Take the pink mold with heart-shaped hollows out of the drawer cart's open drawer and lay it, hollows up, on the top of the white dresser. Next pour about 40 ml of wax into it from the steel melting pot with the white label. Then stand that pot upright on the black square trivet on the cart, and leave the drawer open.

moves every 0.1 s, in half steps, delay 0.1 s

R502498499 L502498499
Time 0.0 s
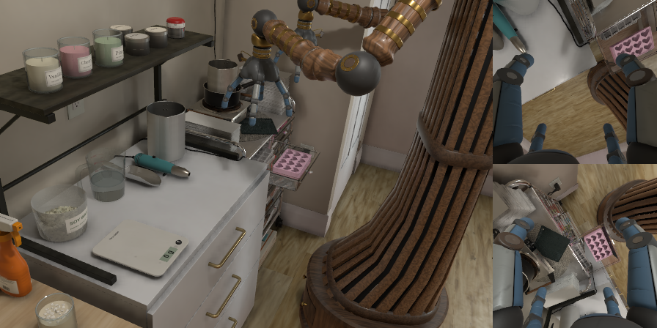C530 R570651716500600500486500401195t500390679i609500679m500609679r391500679e672592735 L524651603500600500514500599195t500610679i610500679m500390679r390500679e580586516

Li503500499r497500499
Li513500495r487500495
L502500496i523500489r477500489
Li529500483r471500483
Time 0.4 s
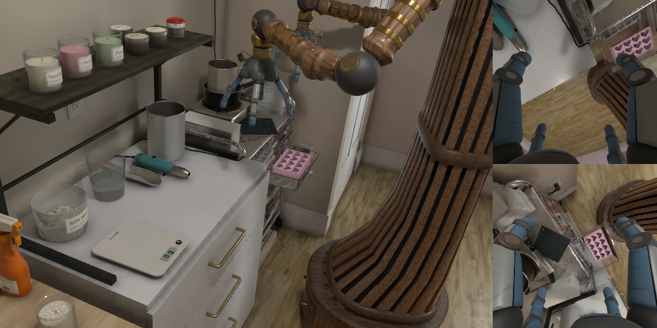C530 R570651716500600500486500401195t500390679i609500679m500609679r391500679e672592735 L524651603500600500514500599195t500610679i618500676m500390679r382500676e580586516

Li523500484r477500484
Li513500490r487500490
Li506500495r494500495
Li504500496r496500496
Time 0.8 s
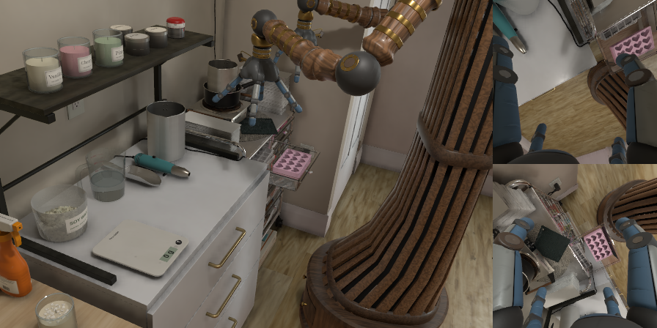C530 R570651716500600500486500401195t500390679i609500679m500609679r391500679e672592735 L524651603500600500514500599195t500610679i643500661m500390679r357500660e580586516

hold
L510504505501502502500
L521514515502502503500i504500496r496500496
R503498498 L536528527504504507500r497500497
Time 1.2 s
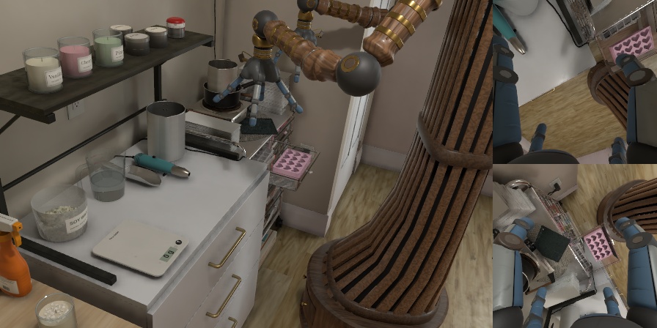C530 R570651716500600500486500401195t500390679i609500679m500609679r391500679e672592735 L525652604500600500515500599195t500610679i642500661m500390679r358500661e581587516

L550540537507506510500e532524505
L561548546508508512500e538526507
L567552552508508512500r497500497e541528512
L572556556508508512500e542528513
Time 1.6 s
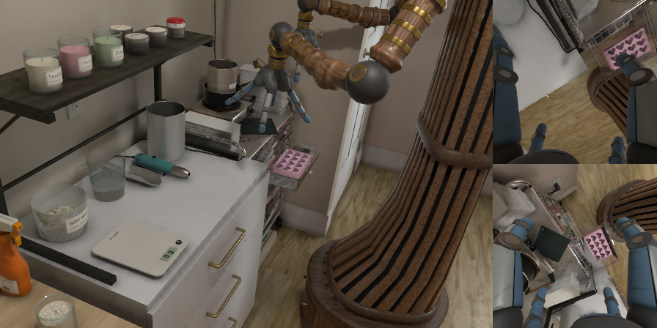C530 R570651716500600500486500401195t500390679i609500679m500609679r391500679e672592735 L536661614492600505519496598195t500610679i643500661m500390679r359500662e588592517

L571558554509508513500r497500497e539524513
L571558554509510513500r497500497e536522512
L571556554510510512500r497500497e533520514
L569558555510510512500r497500497e529520519
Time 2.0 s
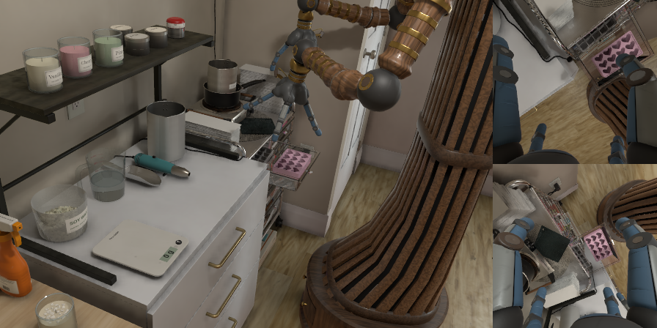C530 R570651716500600500486500401195t500390679i609500679m500609679r391500679e672592735 L551674627483598512527493596195t500610679i643500661m500390679r361500663e597598520

L566558558508508512500r497500497e526518526
L562558560508508512500
L557560563509508511500
L551562567508506509500
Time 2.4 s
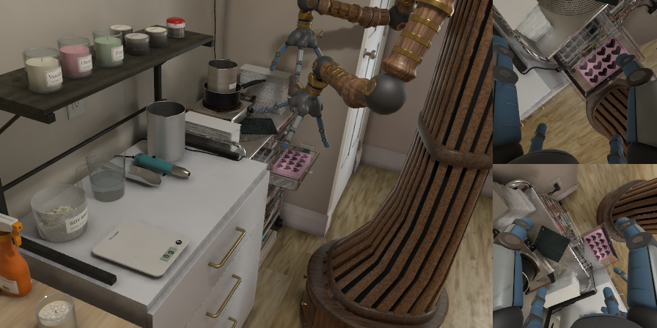C530 R570651716500600500486500401195t500390679i609500679m500609679r391500679e672592735 L565688641476595519533490594195t500610679i643500660m500390679r363500665e603602526

L544562572505506508500r494500495
L533560574504504507500
L526558576506504506500
L517546560r495500496e554518570
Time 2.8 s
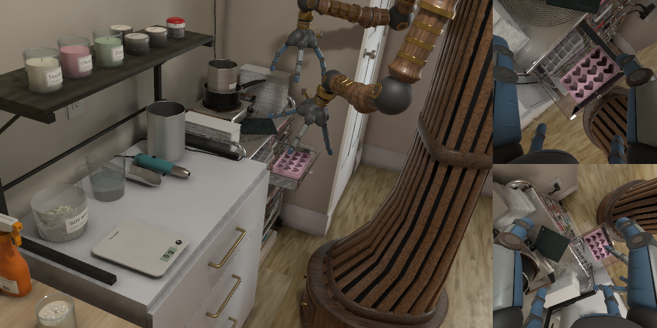C530 R570651716500600500486500401195t500390679i609500679m500609679r391500679e672592735 L573701657471593523538489592195t500610679i643500660m500390679r361500664e613608540

L509526532r495500496
L501514513r495500496
L499510510502500503500r496500496
L500510512
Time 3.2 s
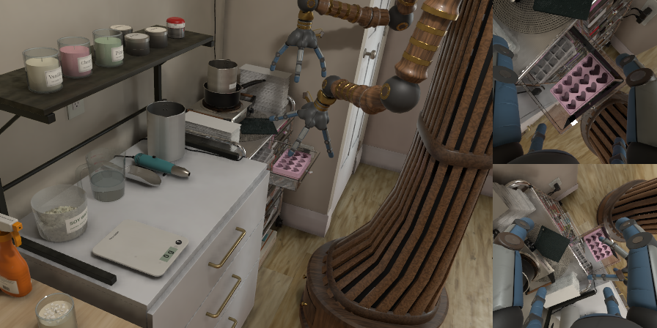C530 R570651716500600500486500401195t500390679i609500679m500609679r391500679e672592735 L575708665471592525539488591195t500610679i643500660m500390679r356500660e623611552

L503510512e527504528
L504510514e514502525
L504512514e497498521
L503512512e480496517
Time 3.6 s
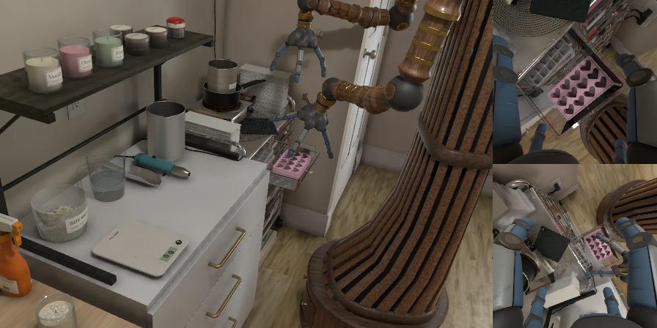C530 R570651716500600500486500401195t500390679i609500679m500609679r391500679e672592735 L575710669470592525539488591195t500610679i643500660m500390679r354500658e628611557

L501512516e465494516
L500514519e455492519
L501512521
L500512519
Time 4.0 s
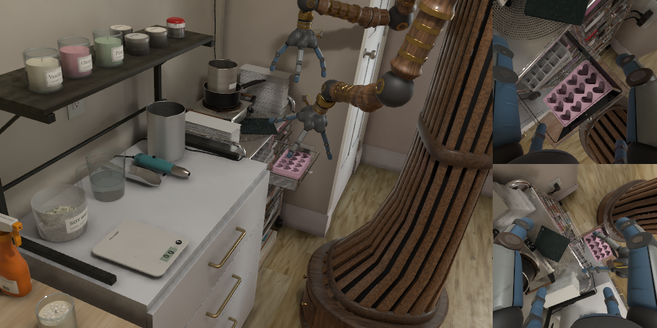C530 R570651716500600500486500401195t500390679i609500679m500609679r391500679e672592735 L575714673470592525538488592195t500610679i643500660m500390679r354500658e621610561

L500512519
L501506513
hold
R502498496
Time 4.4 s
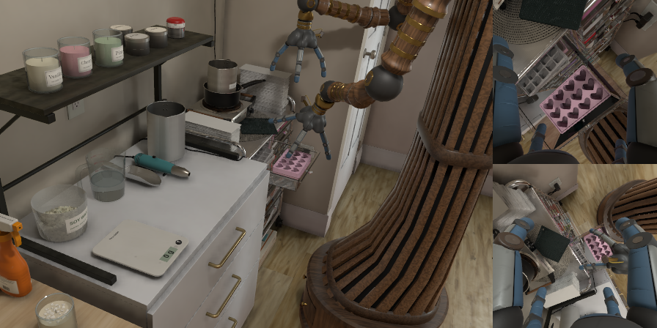C530 R570651716500600500486500401195t500390679i609500679m500609679r391500679e672592735 L575716677470592525539488591195t500610679i643500660m500390679r354500658e614608566

hold
hold
hold
hold
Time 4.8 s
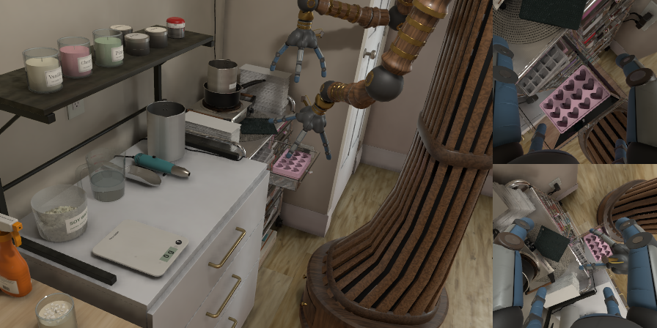C530 R570651716500600500486500401195t500390679i609500679m500609679r391500679e672592735 L575716677470592525539488591195t500610679i643500660m500390679r354500658e615608565

L502498496
hold
hold
hold
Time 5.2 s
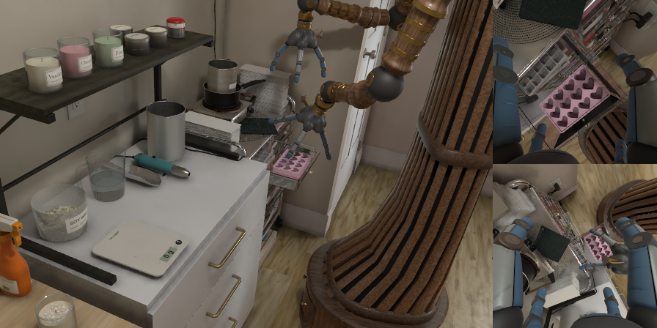C530 R570651716500600500486500401195t500390679i609500679m500609679r391500679e672592735 L575716676470592525539488591195t500610679i643500660m500390679r354500658e615608565

L504516502
L506536506
L506548506e495492537
L504550502e506494539
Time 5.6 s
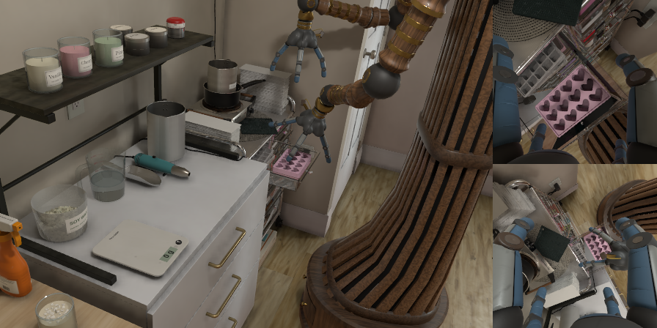C530 R570651716500600500486500401195t500390679i609500679m500609679r391500679e672592735 L575721677470592525539488591195t500610679i643500660m500390679r354500657e613607568

L503538498e507496529
L499522491e506500513
L496510479e516506492
L490502470e520510480
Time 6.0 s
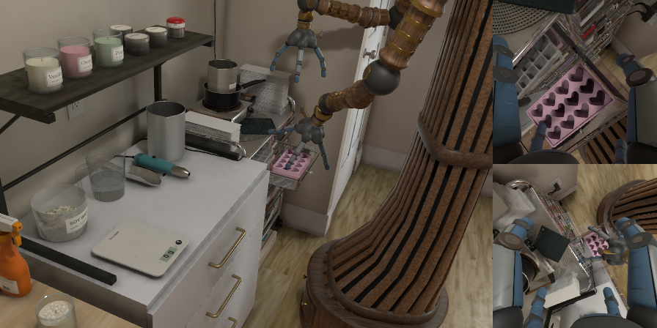C530 R570651716500600500486500401195t500390679i609500679m500609679r391500679e672592735 L575729677470592525539488591195t500610679i643500660m500390679r354500657e614607574

L488500467
L488498467
L494492480498500501500m499497499
L496486491495500503500
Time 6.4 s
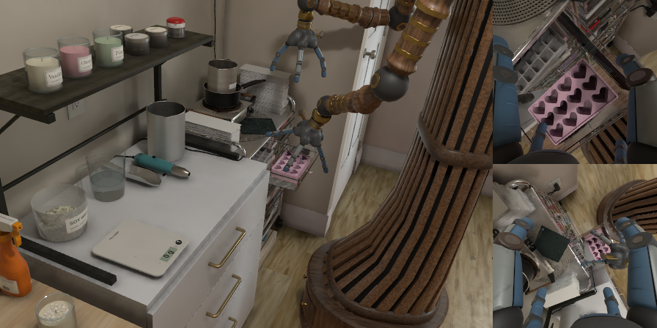C530 R570651716500600500486500401195t500390679i609500679m500609679r391500679e672592735 L573729671470592525539488591195t500610679i643500660m501393680r354500657e620609569

L497490488493500504500
L494496480495500503500
L493500478494500502500
L494504480
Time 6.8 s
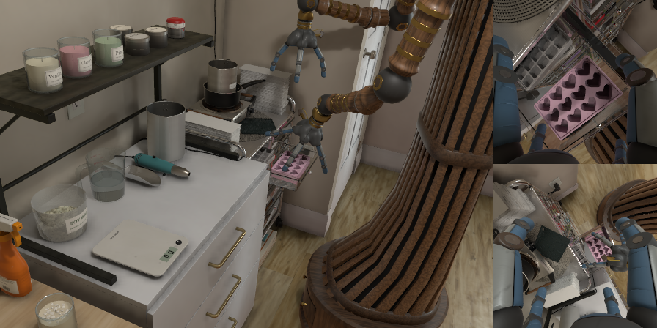C530 R570651716500600500486500401195t500390679i609500679m500609679r391500679e672592735 L572728668468592521539492592195t500610679i643500660m500390679r354500657e621610567

L496502486
hold
hold
hold
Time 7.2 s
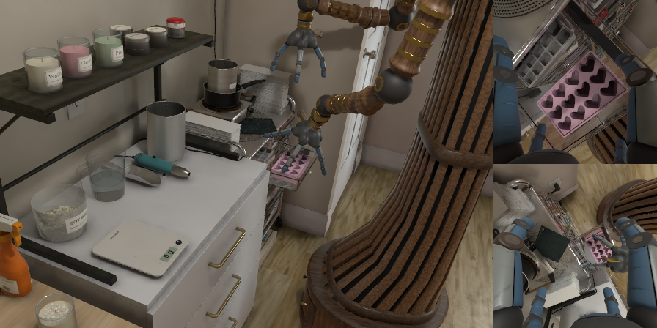C530 R570651716500600500486500401195t500390679i609500679m500609679r391500679e672592735 L571728665468593520539494592195t500610679i643500660m500390679r354500657e622610566

L502508496495500503500
L501518494492500505500
L501524497493500504500
L501528497
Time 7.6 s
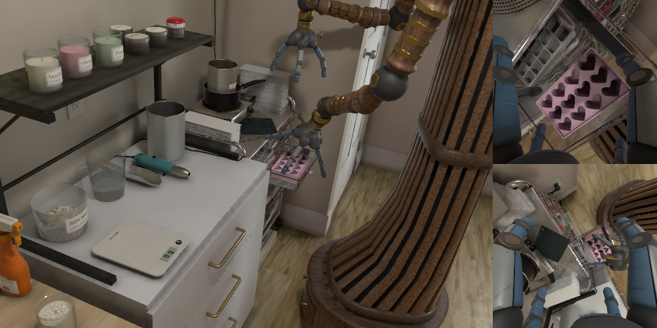C530 R570651716500600500486500401195t500390679i609500679m500609679r391500679e672592735 L571730665466593516539498592195t500610679i643500660m500390679r354500657e619609569

L501524497
L501518497
hold
hold
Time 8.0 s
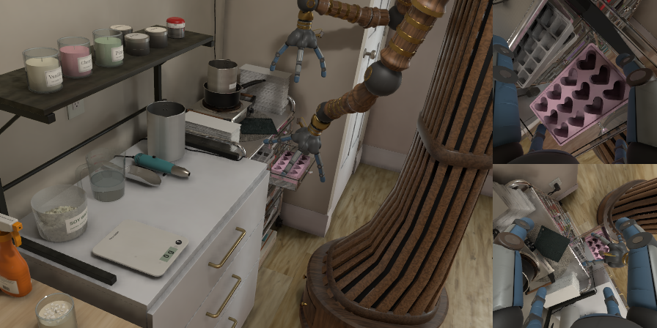C530 R570651716500600500486500401195t500390679i609500679m500609679r391500679e672592735 L570736665465593515539500592195t500610679i643500660m500390679r354500657e616607574

L502498499
hold
Lt500497500i503500497m500503500
Lt500491500m500509500
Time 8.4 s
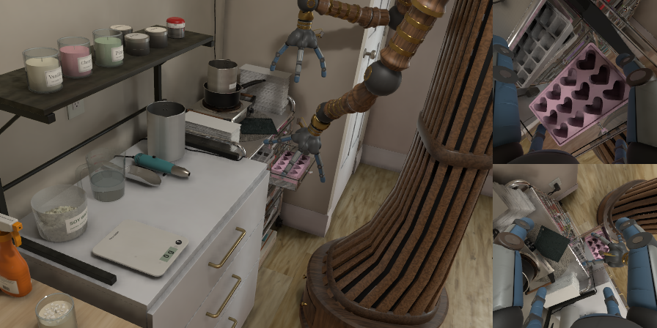C530 R570651716500600500486500401195t500390679i609500679m500609679r391500679e672592735 L571736665465593515539500592195t500610679i643500660m500390679r354500657e615607574

Lt500488500m500512500
Lt500490500m500511500
Lt500500501m500503502r501500501
Lt500497503i501500499m501511505r505500505
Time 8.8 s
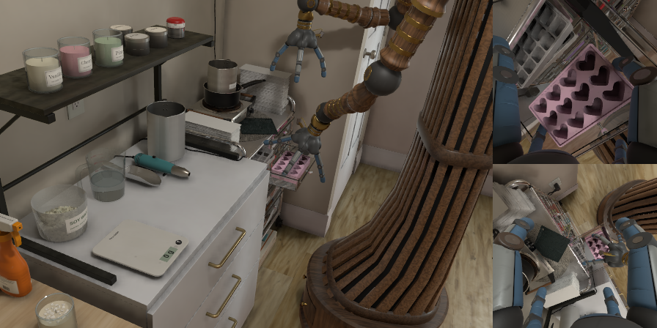C530 R570651716500600500486500401195t500390679i609500679m500609679r391500679e672592735 L571737665465593515539500592185t500602678i642500661m499397678r354500657e615607574

Lt500491503i497500503m501518505r508500506
Lt500490503i493500505m501518504r508500506
Lt500487502i492500506m500518502r508500506
Li492500505r508500506
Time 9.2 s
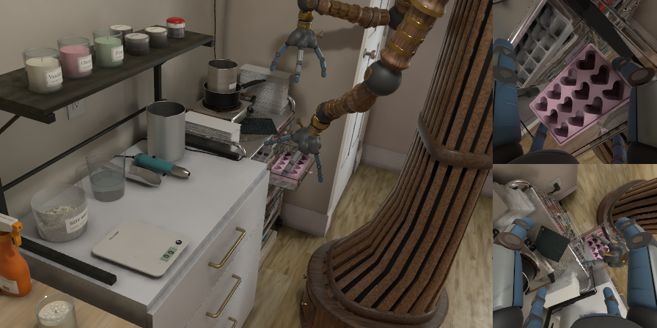C530 R570651716500600500486500401195t500390679i609500679m500609679r391500679e672592735 L570736665465593515539500592182t500602680i636500666m500400680r363500664e615607574

Li492500505r508500505
Li492500505r508500505
Li492500505r508500505
L502496496i493500504r508500505
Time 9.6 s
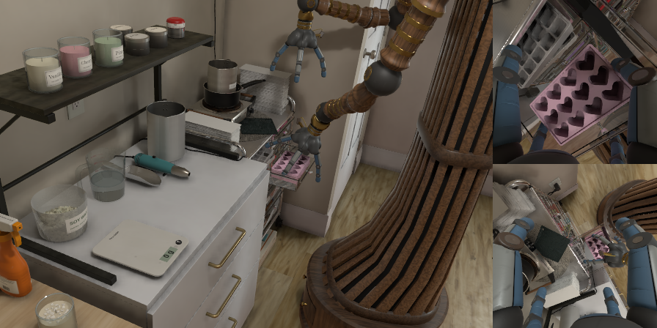C530 R570651716500600500486500401195t500390679i609500679m500609679r391500679e672592735 L570736665466593515539499592179t500600680i627500672m500401680r372500671e615607574

L505480497r509500505
L507460496
L510438493498500501500t500488501i497500501m500517502r505500502
L515418493
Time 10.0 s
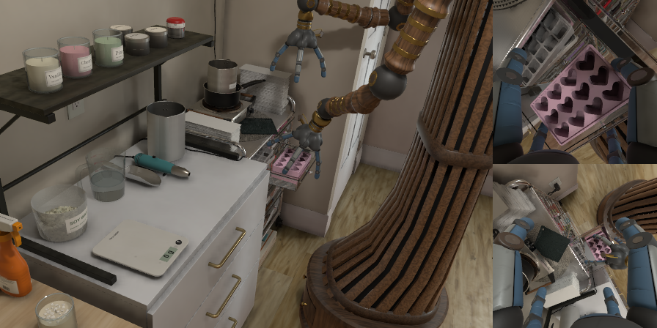C530 R570651716500600500486500401195t500390679i609500679m500609679r391500679e672592735 L571731664466593515539500592178t500600680i621500675m500402680r381500676e619609570

L515402490t500488502i497500501r503500501
L512396485i497500501
L504398476
L494404461
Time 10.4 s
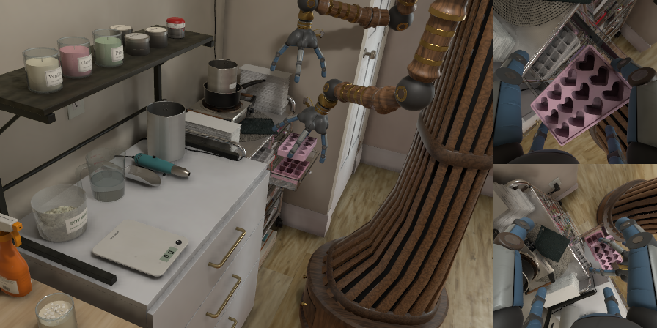C530 R570651716500600500486500401195t500390679i609500679m500609679r391500679e672592735 L574709662466593515540499592177t500599680i617500677m499403680r384500677e637612562

L476420441e593494497
L463440424e578492499
L454462413
L449480409498500501500
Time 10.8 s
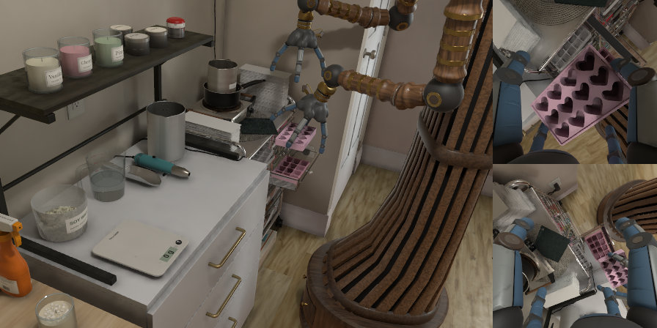C530 R570651716500600500486500401195t500390679i609500679m500609679r391500679e672592735 L568694649466593515540499592176t500599680i616500677m499403680r384500677e658611560

L444492410
L441496412
L439500413
L436500415
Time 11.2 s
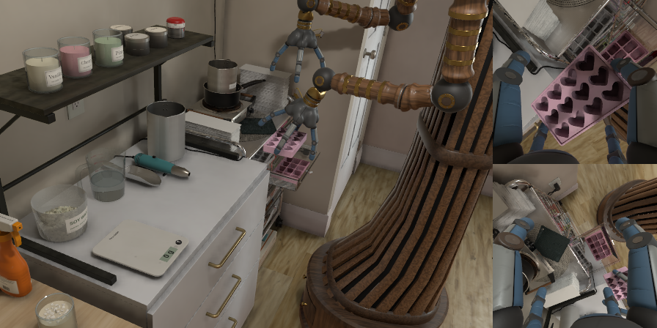C530 R570651716500600500486500401195t500390679i609500679m500609679r391500679e672592735 L557693632466593515540500592176t500599680i616500677m499403680r384500677e663610559

L432500417
L430502421m502516503
L428504422
L425502425
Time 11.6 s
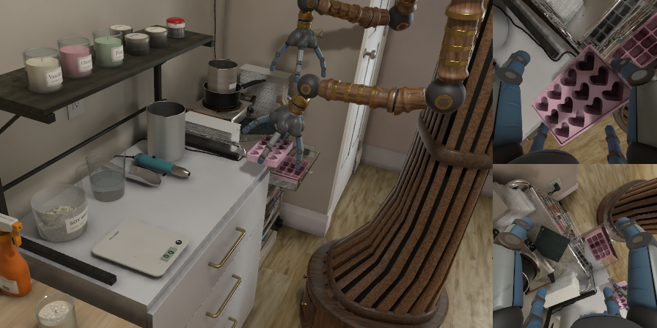C530 R570651716500600500486500401195t500390679i609500679m500609679r391500679e672592735 L540694612466593515540500592176t500599680i616500677m500403680r384500677e658611559

L426502429
L424504430
L421504430
L421504430
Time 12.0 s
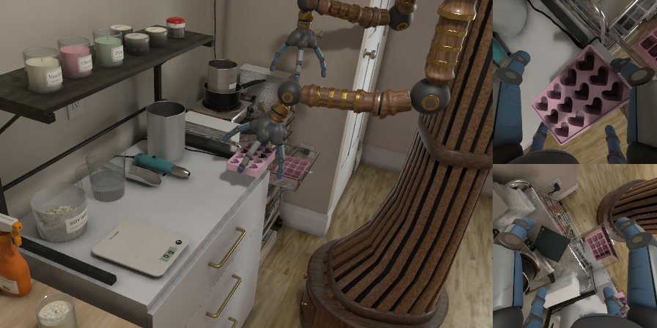C530 R570651716500600500486500401195t500390679i609500679m500609679r391500679e672592735 L522695596466593515540500592176t500599680i616500677m500402680r384500677e647612557

L426508433
L433516441
L447530455
L462542470m500517502
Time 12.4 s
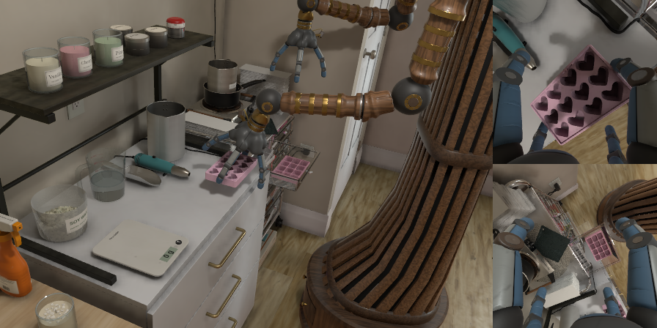C530 R570651716500600500486500401195t500390679i609500679m500609679r391500679e672592735 L506699583466593515540500592176t500599680i616500677m500402680r384500677e632612554

L479544485
L491540494
L500530500
L500518500
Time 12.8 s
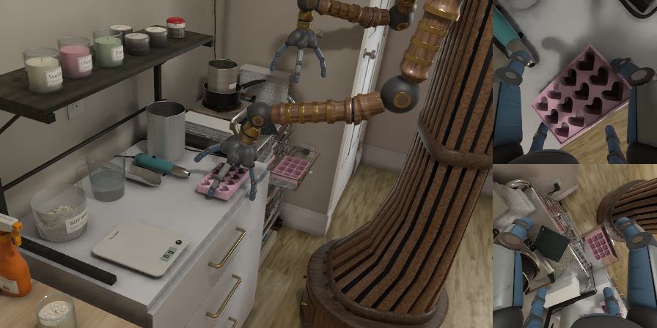C530 R570651716500600500486500401195t500390679i609500679m500609679r391500679e672592735 L501708580466593515540500592176t500599680i616500677m500403680r384500677e624611552

L502506499
hold
hold
hold
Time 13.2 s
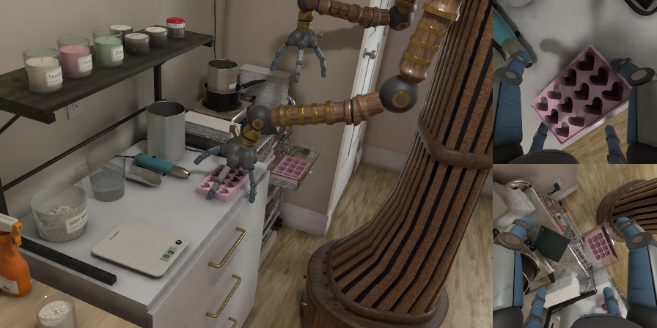C530 R570651716500600500486500401195t500390679i609500679m500609679r391500679e672592735 L501710580466593515540500592176t500599680i616500677m500403680r384500677e622611552

Re499510487
Re499524462
Re499534446
Re497536440
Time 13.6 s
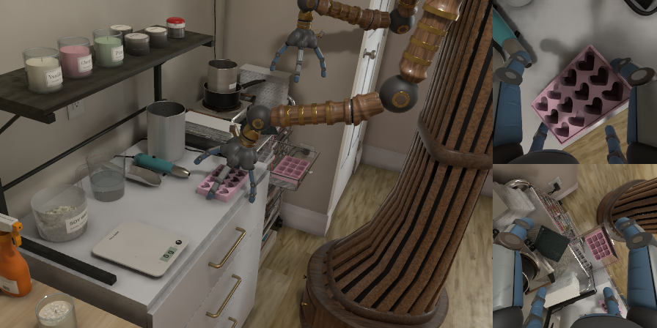C530 R570651716500600499486499401195t500390679i609500679m500609679r391500679e672594731 L501710580466593515540500592176t500599680i616500677m500403680r384500677e623611552

Re494534439
Re493530441
Re490528440
Re488526441
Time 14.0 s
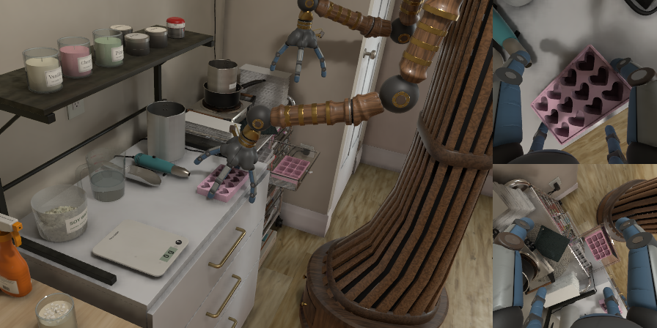C530 R570651716500600499486499401195t500390679i609500679m500609679r391500679e672601718 L501710580466593515540500592176t500599680i616500677m500403680r384500677e623611552

Re486524442
Re486522442
Re486520445
Re484518446
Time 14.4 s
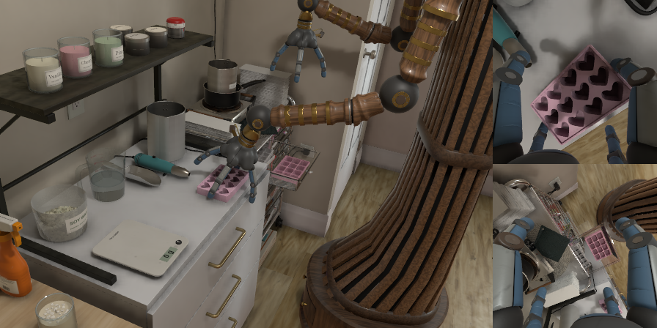C530 R570651716500600499486499401195t500390679i609500679m500609679r391500679e671607706 L501710580466593515540500592176t500599680i616500677m500403680r384500677e622611552

Re484516449
Re483512451
Re483510456
Re482508461
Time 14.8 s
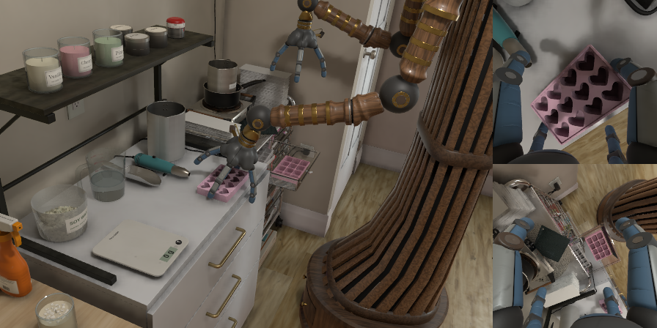C530 R570651716500600499486499401195t500390679i609500679m500609679r391500679e668610695 L501710580466593515540500592176t500599680i616500677m500403680r384500677e623611552

hold
hold
L502498499
hold
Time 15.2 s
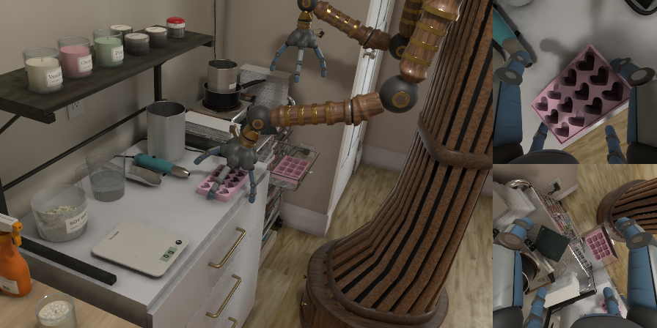C530 R570651716500600500486500401195t500390679i609500679m500609679r391500679e667611691 L501710580466593515540500592176t500599680i616500677m500403680r384500677e622611552

hold
R484496505500506500500t500503500i497500500m500497500r503500500 L502500499t500492501m500511502
R465494513500512500500t500509500i491500500m500491500r509500500 Lt500498501m500503501
R457494514500514500500t500512500i488500500m500488500r511500500 Lt500501500m500499500
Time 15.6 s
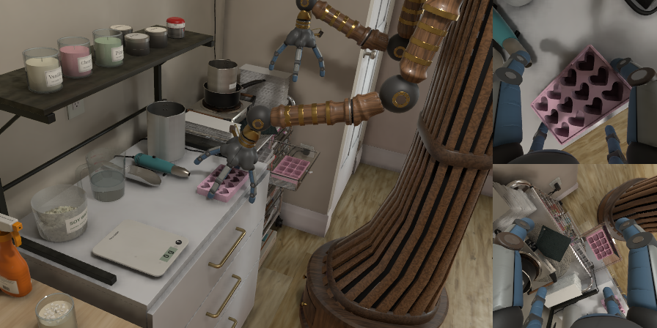C530 R567651717500600499483499401195t500392679i607500679m500607679r393500679e664611689 L501711580466593515540500592177t500599680i616500677m500403680r384500677e622611552

R455494512503516501500t500510500i489500500m500489500r511500500 Lt500501500m500499500
R455494512503516501500t500507500i489500500m500489500r511500500 Lt500501500m500499500
R453492516503516501500t500505500i496500500m500496500r509500500 L503496498t500502501m500498501
R448492519503518501500t500505500i496500500m500496500r504500500 L503492498t500504500i507500497m500492500r493500497
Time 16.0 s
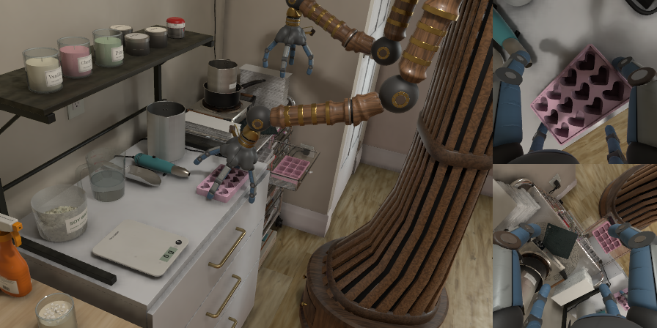C530 R557650720500600499472499404168t500405679i593500679m500593679r407500679e645612672 L501711580466593515540500592183t500602679i616500677m500399680r384500677e622611552

R443492522503518501500t500499500i499500500m500499500 L502476499t500506500i517500491m500491500r482500490
R441494524503518501500t500502501i488500501m500488501r510500501 L502452499t500505499i517500490m500494499r480500488
R439494523503520501500t500499500i499500500m500499500r501500500 L504426495i516500489r482500488
R439492523503520501500t500502500i499500500m500499500r501500500e410462482 L505408485i515500489r487500491
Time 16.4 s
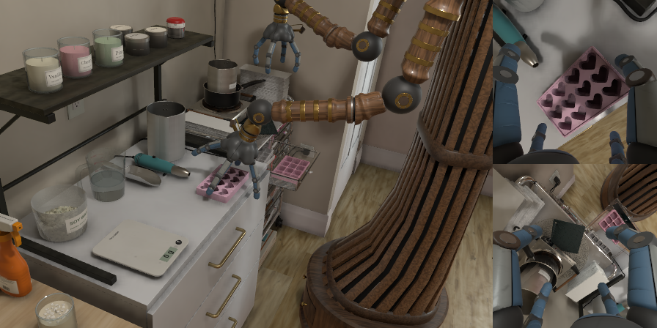C530 R544649725500600499459499409159t500408680i586500680m500586680r414500680e623606661 L501703580466593515540500592195t500608679i631500669m500391679r367500667e625611553

R439492523503518501500t500512500i488500500m500488500r512500500e414460489 L501406464t500501500r491500493
R439494523503518501500t500502499i501500499m500501499r498500499e423462499 L495418441499500503500i507500494r494500495
R439494523501518502500t500500499e429462505 L490442418
R439494523501518502500e433460507 L486464404499500503500i502500498r495500496
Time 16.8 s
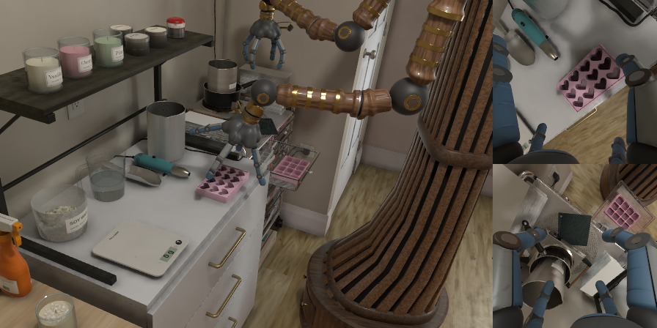C530 R531648730501600499446500416150t500414679i583500679m500583679r417500679e605598659 L501685570464592515540501592195t500610679i644500659m500391679r358500661e630612552

R439496523504518502500e437458512 L482478395498500504500
R439496523504518502500 L484486394498500504500r498500498
R439496523501518502500 L485490395498500504500
R439496523501518502500 L488490396498500504500
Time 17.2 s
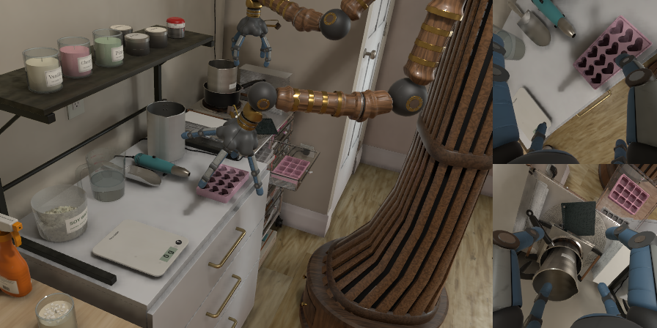C530 R517648736501600500435500424157t500411679i588500679m500588679r412500679e591589661 L497680547462591514540503592195t500610679i646500657m500391679r354500657e628611550

R440496525501518502500 L487488394498498504500
R441496524501516502500 L485488395498498504500
R440496522501516502500 L485490395498500504500
R440496522502518503500 L485488395498500504500
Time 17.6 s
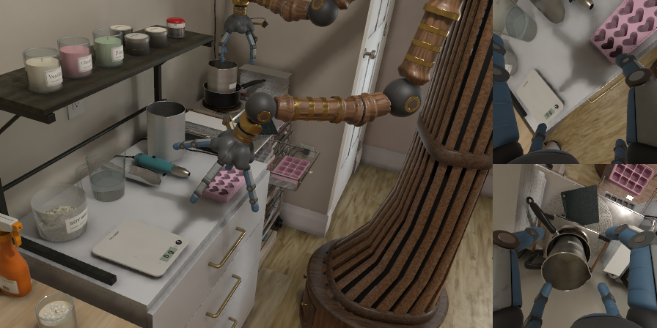C530 R503647741501600499426500433157t500411679i588500679m500588679r412500679e580579668 L493678524459590513540505592195t500610679i646500657m500391679r354500658e623610545

R445496521502516503500e457450537 L485490395498500504500
R453498519501512502500e462452537 L486488397496500505500
R464496514501510502500 L485488395
R478496510501508502500 L486488402498498504500
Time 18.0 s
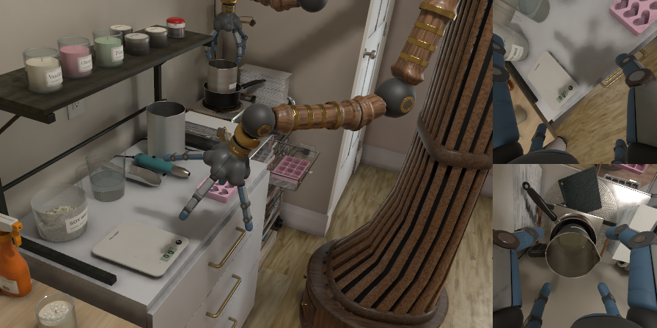C530 R491647745501600500419501442157t500411679i588500679m500588679r412500679e571569676 L489676501457589511540508591195t500610679i646500657m500391679r354500658e616608538

R490498507 L489488412498498504500e465480456
L491490427
L494492447
L497494466498500501500
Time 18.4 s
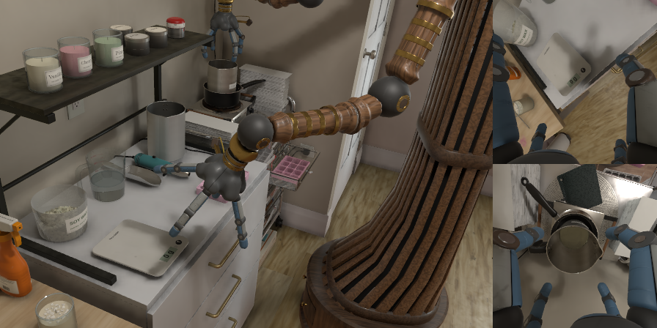C530 R488647746500600500417500444157t500411679i588500679m500588679r412500679e569566680 L486675482455589511540509591195t500610679i646500657m500391679r354500658e608605530

L501496483
hold
hold
hold
